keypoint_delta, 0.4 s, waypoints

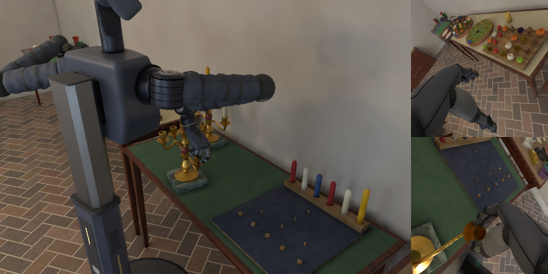R -49 677 1165, -22 96 14, 80 26 -53, 32, tips 16 23 124, 24 70 125, 7 71 125, -10 42 58, -22 41 52. L -642 466 1567, 0 100 0, 19 0 -98, 96, tips 15 12 123, 21 -106 124, 4 -106 125, -13 -107 122, -28 -104 102. Camera 889, -1 45 89, 100 3 0

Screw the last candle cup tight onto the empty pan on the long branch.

R500500500505502498495499503t499505500i499495500m500495500r500498507l501499507 L500500500
